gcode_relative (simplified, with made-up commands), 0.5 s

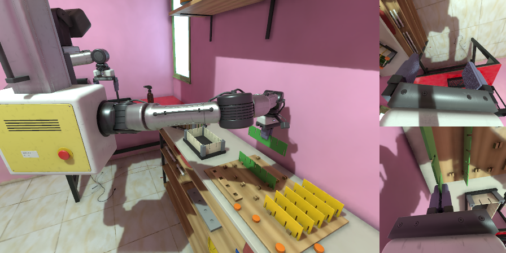R 173 -808 172, 0 -1 -100, -40 91 -1, 2. L 448 12 336, 0 0 -100, 0 100 0, 94. Base. Camera -563 -456 557, 91 0 -41, 0 -100 -1

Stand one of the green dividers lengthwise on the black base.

T1 G91 G1 X74.3 Y90.3 Z0.3 A0.3 B0.2 C0.4 S0.5
